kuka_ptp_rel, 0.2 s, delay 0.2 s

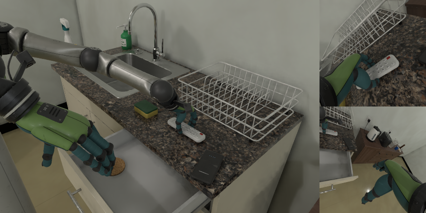R joints 97 68 -75 111 77 -79 38, 536 -310 409, 0 0 -100, 100 9 0, 96, tips 15 -12 123, 21 106 124, 4 106 125, -13 107 122, -28 104 102. L joints 76 6 -80 42 37 -80 86, 755 128 163, 1 -1 -100, -70 -71 0, 41, tips 16 -21 124, 24 -77 125, 7 -77 124, -10 -40 60, -21 -39 55. Camera 715 -627 738, -7 84 -53, 100 8 0

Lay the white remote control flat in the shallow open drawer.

L: PTP_REL {A1 0.81, A2 0.38, A3 0.57, A4 0.90, A5 0.17, A6 -1.20, A7 -0.42}
L: GRIP(26.3)
L: SET_little({little_x -0.3, little_y -0.8, little_z -0.9})
